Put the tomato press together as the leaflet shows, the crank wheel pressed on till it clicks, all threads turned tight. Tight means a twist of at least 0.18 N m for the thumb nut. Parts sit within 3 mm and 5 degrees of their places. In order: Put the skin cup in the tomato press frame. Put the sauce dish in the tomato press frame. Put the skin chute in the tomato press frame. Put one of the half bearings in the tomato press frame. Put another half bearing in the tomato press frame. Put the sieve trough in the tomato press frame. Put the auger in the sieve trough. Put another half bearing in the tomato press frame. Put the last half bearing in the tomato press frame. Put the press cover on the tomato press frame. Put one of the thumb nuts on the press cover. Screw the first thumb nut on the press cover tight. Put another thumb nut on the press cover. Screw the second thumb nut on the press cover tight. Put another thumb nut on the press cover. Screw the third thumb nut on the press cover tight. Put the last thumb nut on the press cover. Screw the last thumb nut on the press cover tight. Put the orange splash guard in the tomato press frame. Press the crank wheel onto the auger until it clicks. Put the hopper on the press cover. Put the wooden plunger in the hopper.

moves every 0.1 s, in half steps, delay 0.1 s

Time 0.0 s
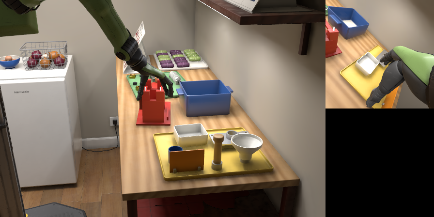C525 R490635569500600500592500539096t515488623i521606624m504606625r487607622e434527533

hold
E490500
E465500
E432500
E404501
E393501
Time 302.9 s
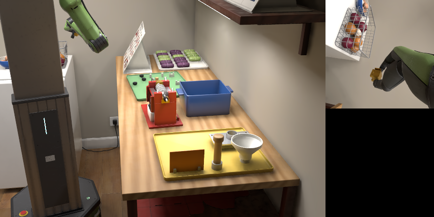C525 R362631833532552579410490543011t515530624i515566625m506545563r490543555e413623730

hold
hold
R498500501500500500500 B496500498
B489500494
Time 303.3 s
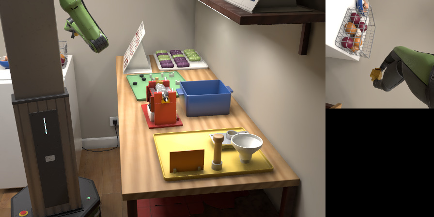C525 R362632833532553579410490543011t515530624i515566625m506545563r490543555e413623730

R501498497 B481500489
B473500485
B465501481
B458501476
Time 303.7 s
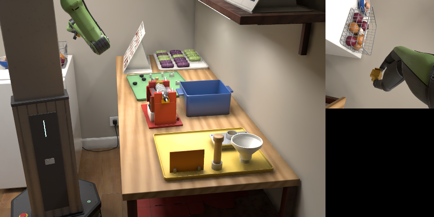C525 R371632822535553577412490547011t515530624i515566625m506545563r490543555e418623717

B452501474
R501498497 B446501472
B441502468
B436502465
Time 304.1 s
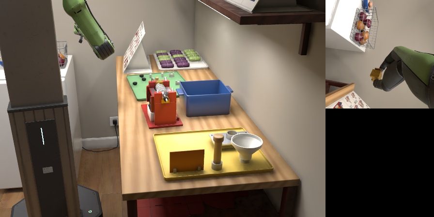C525 R389632797542553574417490554011t515530624i515566625m506545563r490543555e427623689

B432502464
B429502463
B428503460
B427503460
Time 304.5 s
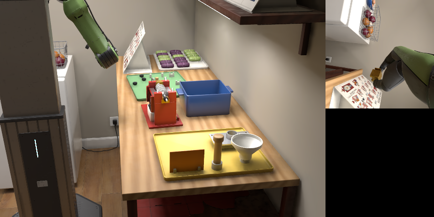C525 R410631762550553569423490563011t515530624i515566625m506545563r490543555e435623650

R499498498 B427503461
B427503462
B429503462
B431503464
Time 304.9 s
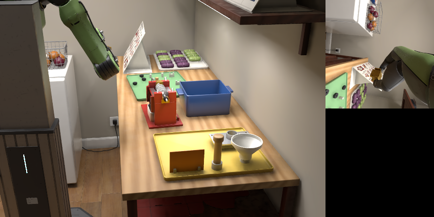C525 R427631724557553563431490572011t515530624i515566625m506545563r490543555e439623610

B434502466
B439502468
B444502470
B449502472
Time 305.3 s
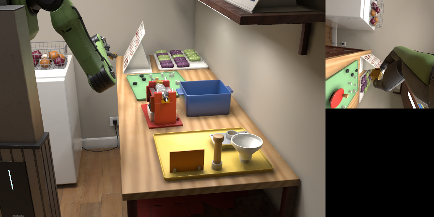C525 R438631690563552557438490578011t515530624i515566625m506545563r490543555e439623575

B456501478
B463501482
R498502506 B470501485
B478501488
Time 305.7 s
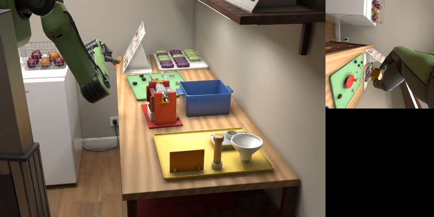C525 R442631668567552553443490582011t515530624i515566625m506545563r490543555e436623554

B486501493
R499500504 B494501496
B499501491
B501501477
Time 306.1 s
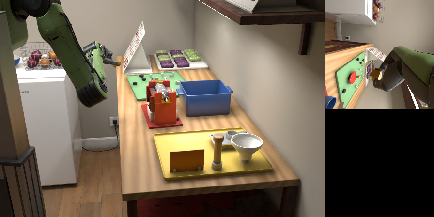C525 R443631663567552552444490582011t515530624i515566625m506545563r490543555e436623549

B501501458
R501498496 B500501444
R503498492 B500501434
B500501430
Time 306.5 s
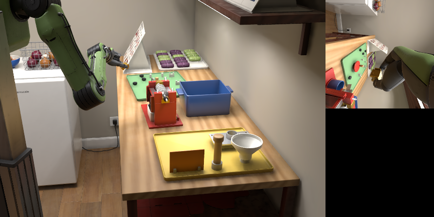C525 R461631646575553540459490591011t515530624i515566625m506545563r490543555e434623537

B500501430
B500501435
B500501443
B501501455
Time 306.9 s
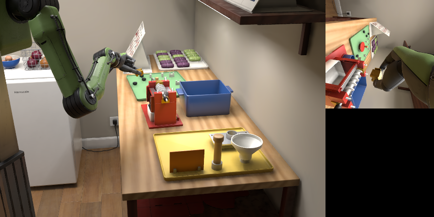C525 R474631627581553527475490596011t515530624i515566625m506545563r490543555e429623521

R499498502 B501501470
R499500504
R499500506
hold
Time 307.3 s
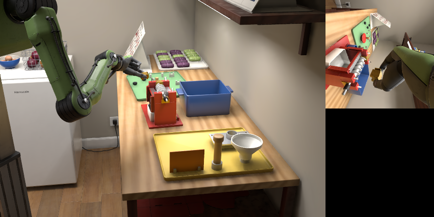C525 R477631620582553522480490597011t515530624i515566625m506545563r490543555e426623518

hold
hold
hold
R523508507500502498500 B500500500
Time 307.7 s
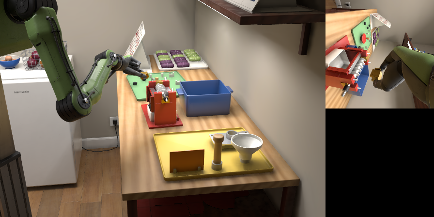C525 R477631621582553522480490597011t515530624i515566625m506545563r490543555e426623518

R547518517503504497500
R569526522503504495500
R577530522503504495500
R576532518503506495500
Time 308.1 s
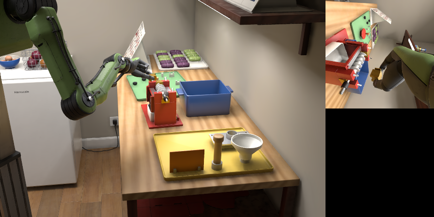C525 R490636625584549521483488598011t515530624i515566625m506545563r490543555e431623523

R567534513503504497500
R541542509
R514546503
R500532500
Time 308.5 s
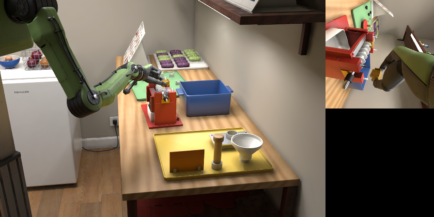C525 R500645626585548520484487598011t515530624i515566625m506545563r490543555e432624527

hold
hold
hold
hold
R500508502499498498500
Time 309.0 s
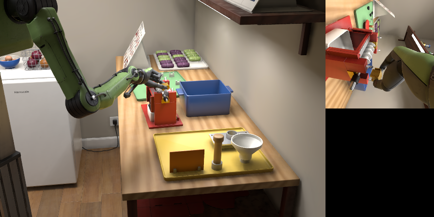C525 R500647626585548520484487598011t515530624i515566625m506545563r490543555e431624527

R501516502499498496500
R500516500
R498512500
R494510499500500500500
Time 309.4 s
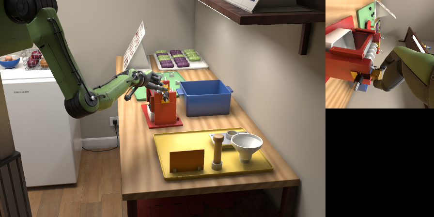C525 R500650626586547521482488598011t515530624i515566625m506545563r490543555e430625528

R492508498
R494506499500500502500
R498506500
R502506500500500500500
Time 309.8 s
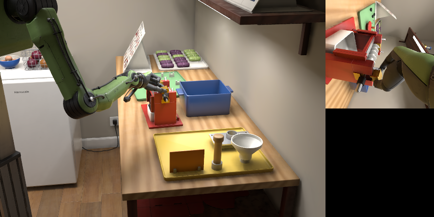C525 R499651626586547521482488598011t514530624i515566625m506545563r490543555e429626528

R504506501
R504506501
R502506500
R501506502
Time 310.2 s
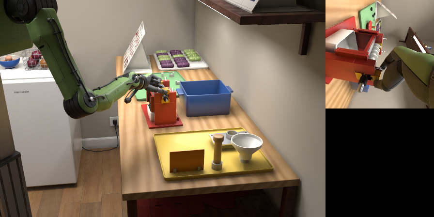C525 R500652626586547521482488598011t515530624i515566625m506545563r490543555e429626529

R499504504
R499504504
R501504506498500500500
R499506506495500497500
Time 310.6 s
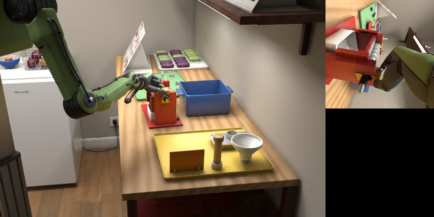C525 R500653627586547521483488598011t515529624i515566625m506545562r490543555e429626530

R499502504489500495500
R500500502485500494500
R500500502485500494500
R500502502489500495500
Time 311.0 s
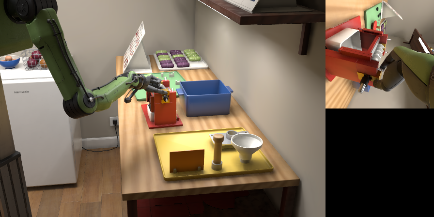C525 R500654627587546516482498598011t515529624i515566625m506545562r490543555e428627532

hold
hold
hold
Rt500509498i501491498
Rt499500500i500499500
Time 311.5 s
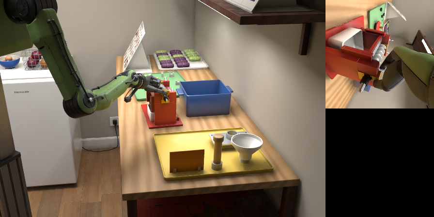C525 R500654627588545516482501598011t515529624i515566625m506545562r490543555e428627533

Rt500498500i500502500
Rt500497500i500503500
Rt500497500i500504500
Rt500497500i500504500
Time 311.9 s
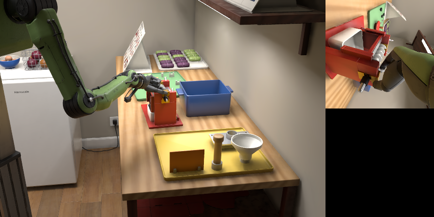C525 R500654627588545516482501598015t515526624i515568625m506545562r490543555e428627533

hold
hold
hold
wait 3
R498494500
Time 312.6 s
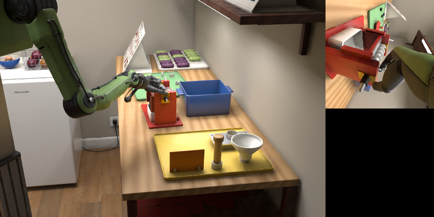C525 R500654627588545516482501598019t515524624i515571625m506545562r490543555e428627533

R498486500
R500476500t500498500m500499503r500499503
R500470500m500499507r500498506
R500472502t500498500m500499509r500498508
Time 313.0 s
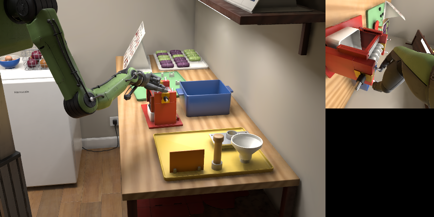C525 R500649627588545515483501598020t515522624i515571625m506544567r490541559e429627532

R500486502500500500500r500498506
Rt500499500m500500505r500499505
hold
hold
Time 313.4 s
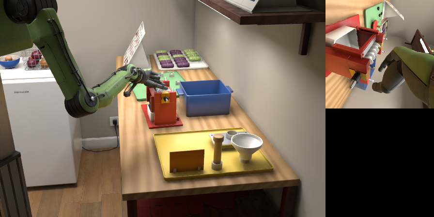C525 R500648628588545515483501599021t515522624i515572625m506543573r490540565e430626532

R500478500500500500500i500501501m500500501
R504458499502504500500
R525464498504512507500
R548486497507520516500
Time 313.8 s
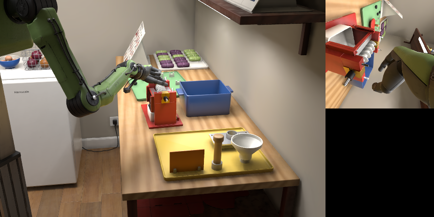C525 R501642627588546512487499599022t515521624i515573626m506543574r490540566e433625532

R561500494508526520500
R563506494509528523500
R561506492511530523500
R560502489512530521500
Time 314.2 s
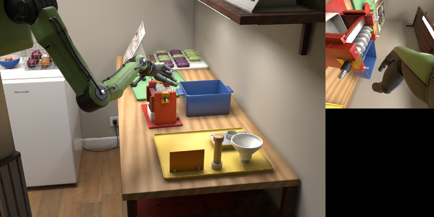C525 R514643625581559499508491599022t515521624i515573626m506543574r490540566e440622538

R558500487512530519500
R557498484512530517500
R557496484512530517500
R553494484513530515500
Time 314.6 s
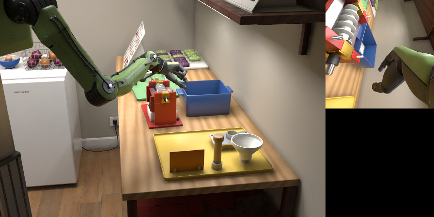C525 R527644621569571487533485593022t515521624i515573626m506543574r490540566e447619543

R552492481515530516500
R550490481515530514500
R550490481515530514500
R548488478515530514500
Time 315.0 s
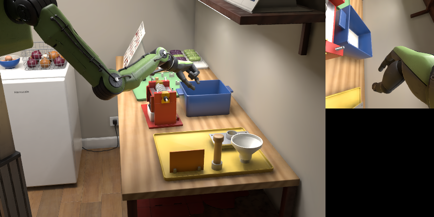C525 R537642617557580482555479581022t515521624i515573626m506543574r490540566e452615547

R546486478515530514500
R544486477516532512500
R540486476516532512500
R541484475516532510500
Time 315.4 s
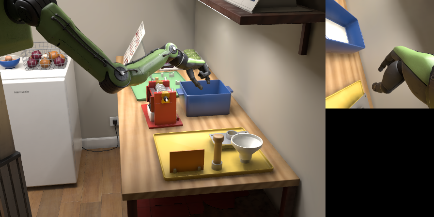C525 R545640613546586480572477566022t515521624i515573626m506543574r490540566e457610551

R539482474516530510500
R537482474516530510500
R535482473516532510500
R535482471519532508500
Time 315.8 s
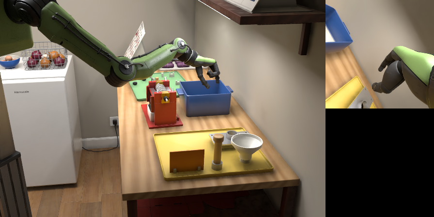C525 R553637607534592482588476542022t515521624i515573626m506543574r490540566e462605554

R533482471519532508500
R529482472517532508500
R527482471517532508500
R528482469517532506500
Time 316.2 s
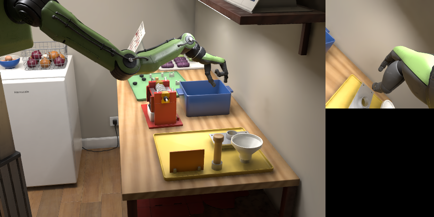C525 R558634602525596487595478520022t515521624i515573626m506543574r490540566e466600556

R526480469517532506500
R523480470517532506500
R522482468517532506500
R522484468517532506500
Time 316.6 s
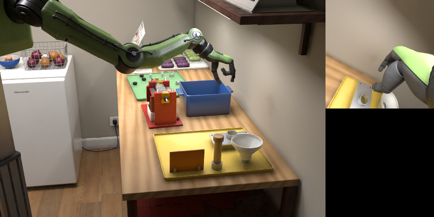C525 R563630596519598495598481495022t515521624i515573626m506543574r490540566e469595558

R520482468517532506500
R517482469517532506500
R515484469518532504500
R513484468518532504500
